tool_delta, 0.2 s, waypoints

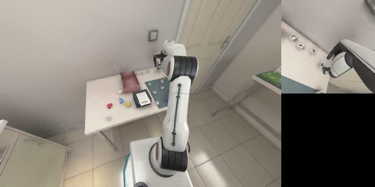R 171 563 841, 8 100 2, -31 1 95, 23, tips 21 35 177, 21 98 178, 9 62 105, -14 57 94, -30 56 84. Base. Camera 633, 0 76 65, 100 0 0

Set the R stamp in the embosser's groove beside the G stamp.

R501499508500500500501t500500500i500500500m500500500r500500500l500500499 B500501500
